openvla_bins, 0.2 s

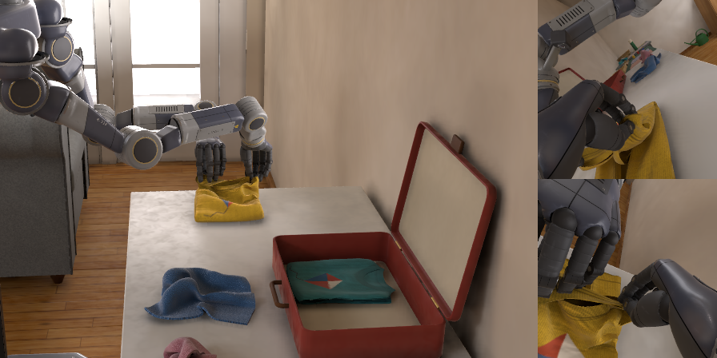R -51 -4 2244, -3 94 35, 13 -34 93, 0, tips 14 53 119, 21 54 125, 4 55 125, -13 49 122, -27 51 109. L -169 -3 2233, 5 97 -22, -11 23 97, 0, tips 16 -48 120, 26 -57 126, 3 -57 126, -13 -51 122, -28 -52 109. Base. Camera 858, 2 -94 -35

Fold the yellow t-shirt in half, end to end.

127 131 139 128 131 129 0 128 128 128 128 128 128 128 128 128 128 128 128 128 128 128 127 131 139 124 128 126 0 128 128 128 128 128 128 128 128 128 128 128 128 128 128 128 128 128 128
